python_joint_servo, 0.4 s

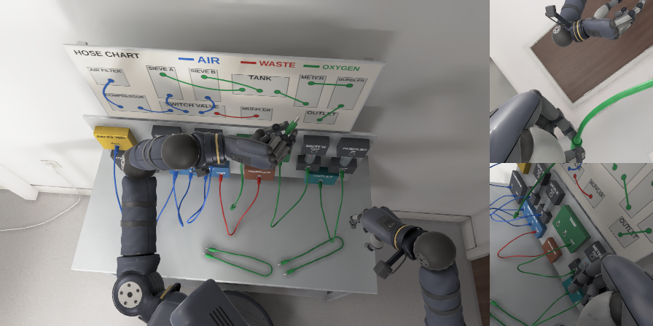R joints 97 53 -45 100 111 -101 4, 437 -217 545, -6 4 -100, 55 83 -1, 26, tips 15 18 125, 15 75 125, 7 43 74, -10 40 66, -21 39 59. L joints 107 30 -38 100 82 -62 -63, 482 30 801, 94 -34 0, 34 94 0, 2, tips 16 -34 123, 16 -56 125, 6 -45 63, -10 -42 56, -22 -42 51. Torso joints 814. Base. Camera 116 -62 1442, 37 20 -91, 46 -89 -1
right.servo_j([1.692, 0.918, -0.785, 1.744, 1.933, -1.769, 0.064])
right.gripper.move(0.026)
right.move_thumb(0.015, 0.018, 0.125)
right.move_index(0.015, 0.075, 0.125)
right.move_middle(0.007, 0.043, 0.074)
right.move_ring(-0.010, 0.040, 0.066)
right.move_little(-0.021, 0.039, 0.059)
left.servo_j([1.870, 0.517, -0.663, 1.746, 1.438, -1.088, -1.095])
left.gripper.move(0.002)
left.move_thumb(0.016, -0.034, 0.123)
left.move_index(0.016, -0.056, 0.125)
left.move_middle(0.006, -0.045, 0.063)
left.move_ring(-0.010, -0.042, 0.056)
left.move_little(-0.022, -0.042, 0.051)
torso.move(0.814)
base.move(0.000, 0.000, 0.000)

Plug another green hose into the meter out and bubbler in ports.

right.servo_j([1.684, 0.906, -0.728, 1.770, 1.962, -1.797, -0.186])
right.move_index(0.016, 0.075, 0.125)
right.move_middle(0.007, 0.043, 0.073)
right.move_ring(-0.010, 0.040, 0.065)
left.servo_j([1.870, 0.516, -0.663, 1.745, 1.438, -1.088, -1.096])
left.gripper.move(0.000)
left.move_thumb(0.019, -0.063, 0.111)
left.move_index(0.022, -0.029, 0.111)
left.move_ring(-0.011, -0.042, 0.056)
left.move_little(-0.021, -0.042, 0.051)
